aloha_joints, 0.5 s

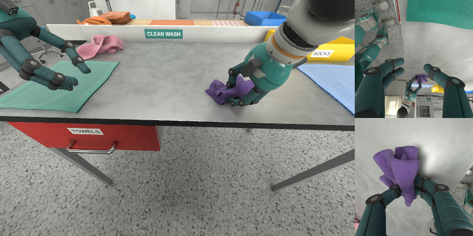R joints 100 62 -122 124 44 -46 -83, 425 -213 824, 38 4 -92, -91 -13 -38, 12, tips 0 -25 146, 12 6 147, -12 4 147. L joints 78 65 -80 89 125 -60 -165, 469 162 902, -12 -57 -82, 98 -21 0, 41, tips 0 29 146, 12 -28 147, -12 -28 147. Torso joints 483. Base. Head -10 48. Camera 186 -14 1036, 66 -12 -74, -17 -98 0
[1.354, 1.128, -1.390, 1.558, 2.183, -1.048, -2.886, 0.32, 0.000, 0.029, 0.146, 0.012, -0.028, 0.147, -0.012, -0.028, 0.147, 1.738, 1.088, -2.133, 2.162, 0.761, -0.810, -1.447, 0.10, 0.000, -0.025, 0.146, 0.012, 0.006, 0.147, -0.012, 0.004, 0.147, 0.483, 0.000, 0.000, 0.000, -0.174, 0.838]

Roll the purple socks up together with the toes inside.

[1.354, 1.128, -1.390, 1.558, 2.183, -1.048, -2.886, 0.32, 0.000, 0.029, 0.146, 0.012, -0.028, 0.147, -0.012, -0.029, 0.146, 1.823, 1.075, -2.177, 2.131, 0.990, -0.757, -1.591, 0.00, 0.000, -0.010, 0.142, 0.012, -0.003, 0.143, -0.012, -0.007, 0.143, 0.483, 0.000, 0.000, 0.000, -0.173, 0.838]
